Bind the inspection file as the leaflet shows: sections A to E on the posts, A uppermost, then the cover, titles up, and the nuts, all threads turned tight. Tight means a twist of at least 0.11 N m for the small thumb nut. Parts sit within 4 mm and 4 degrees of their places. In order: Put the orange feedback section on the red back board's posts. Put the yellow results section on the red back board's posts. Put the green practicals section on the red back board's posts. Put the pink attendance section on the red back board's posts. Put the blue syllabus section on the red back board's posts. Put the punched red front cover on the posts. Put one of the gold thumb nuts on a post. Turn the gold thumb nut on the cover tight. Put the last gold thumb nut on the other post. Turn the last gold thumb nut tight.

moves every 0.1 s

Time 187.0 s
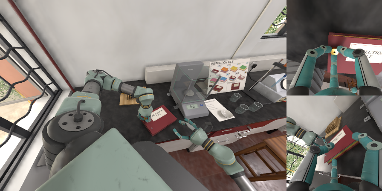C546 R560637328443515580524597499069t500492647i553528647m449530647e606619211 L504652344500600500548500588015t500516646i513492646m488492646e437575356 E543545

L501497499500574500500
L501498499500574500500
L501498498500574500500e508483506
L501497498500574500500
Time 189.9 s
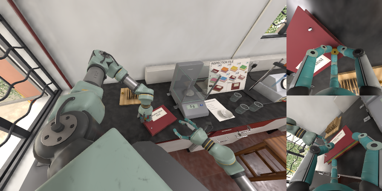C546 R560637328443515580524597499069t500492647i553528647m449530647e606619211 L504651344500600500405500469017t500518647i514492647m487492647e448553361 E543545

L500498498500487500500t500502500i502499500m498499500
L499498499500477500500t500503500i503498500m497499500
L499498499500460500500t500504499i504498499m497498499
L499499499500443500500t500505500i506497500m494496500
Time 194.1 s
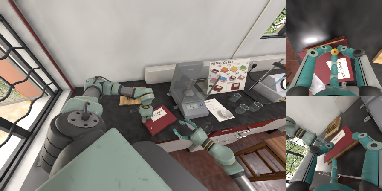C546 R560637328443515580524597499069t500492647i553528647m449530647e605619211 L504652344500600500436500577018t500518647i514492648m486492648e435583352 E543545

L500499499500574500500t500482492i483511488m518510488
L500498499500575500500t500482491i482513487m519511488
L501498499500575500500t500483492i482513488m518511489
L501498499500575500500m517511489
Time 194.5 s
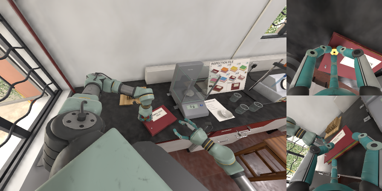C546 R560637328443515580524597499069t500492647i553528647m449530647e605619211 L504652344500600500515500599015t500516647i513491646m487492646e436579354 E543545

L501498499500574500500e506483507
L501497499500574500500
L501497499500574500500
L501498499500575500500
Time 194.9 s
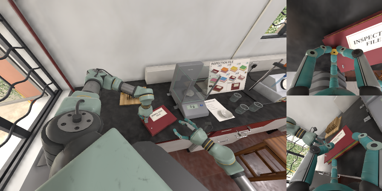C546 R560637328443515580524597499069t500492647i553528647m449530647e605619211 L504652344500600500584500554015t500515647i513491646m487491646e438573356 E543545

L501498499500575500500
L500498498500575500500i483515488m517513489
L500497498500575500500
L500497498500575500500
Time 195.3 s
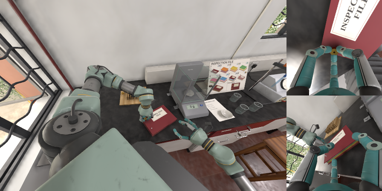C546 R560637328443515580524597499069t500492647i553528647m449530647e605619211 L504652344500600500596500473015t500515647i513491646m487492646e439569357 E543545

L501498498500575501500
L501498498500574501500
L501498498500574501500e512485505
L500497499500574500500
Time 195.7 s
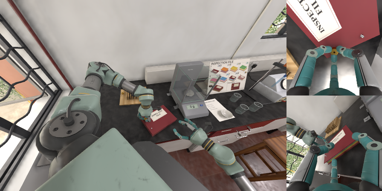C546 R560637328443515580524597499069t500492647i553528647m449530647e605619211 L504652344500600500544500410015t500515647i513491646m487492646e441565359 E543545

L500497499500575500500
L500498499500575500500
L500498499500575501500
L500498499500574501500
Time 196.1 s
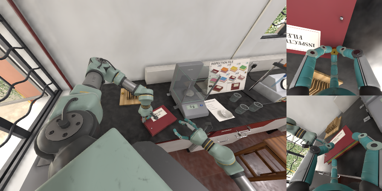C546 R560637328443515580524597499069t500492647i553528647m449530647e605619211 L504652344500600500461500408015t500516647i513492646m487492646e444560360 E543545

L500497499500574501500i484515488e515482504
L500497499500571500500
L500497499500551500500
L500498498500529500500
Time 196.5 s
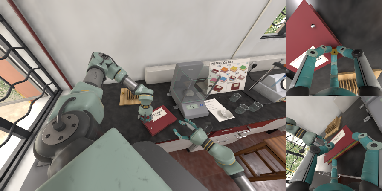C546 R560637328443515580524597499069t500492647i553528647m449530647e605619211 L504652344500600500407500462015t500516647i513492646m487492646e447555361 E543545

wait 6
L499497498
hold
Li484515488m516513489
hold
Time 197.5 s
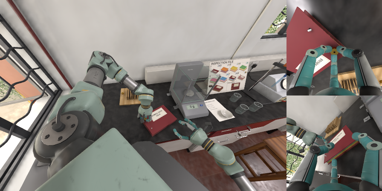C546 R560637327443515580524597499069t500492647i553528647m449530647e605619211 L504652344500600500404500471015t500516647i513492646m487492646e447554361 E543545

hold
L500497498500497500500t500491496i492508495m508507495
L500497498500494500500t500499500i499500500m501500500
L500497498500486500500t500502500i501499500m499499500
L500497498501477500500t500503500i502499500m498499500
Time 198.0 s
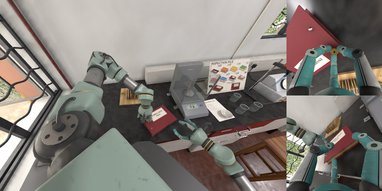C546 R560637327443515580524597499069t500492647i553528647m449530647e605619211 L504652344500600500406500465018t500517648i514491647m486490647e447555361 E543545

L500498498501459500500t500504499i503499499m497499499
L499499498500443500500t500506499i506497499m494498499
L499499499500432500500i505497500m493498500
L499499499500427499500t500503500m496499500
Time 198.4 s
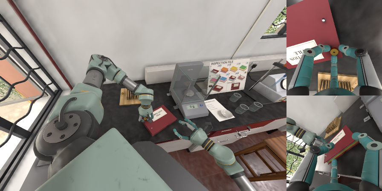C546 R560637328443515580524597499069t500492647i553528647m449530647e605619211 L504652344500600500438500421029t500523647i519489646m481489646e445558360 E543545

L500499499501426499500
L500499498501425499500e495514497
L500498498500426500500
L500498498500425500500
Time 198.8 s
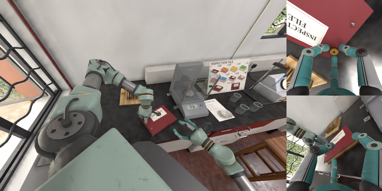C546 R560637328443515580525597499069t500492647i553528647m449530647e605619211 L504652344500600500518500402031t500524647i520488647m479488646e442563359 E543545

L500499499500425500500
L500499499501425500500
L499499499501426500500
L499498498500426499500
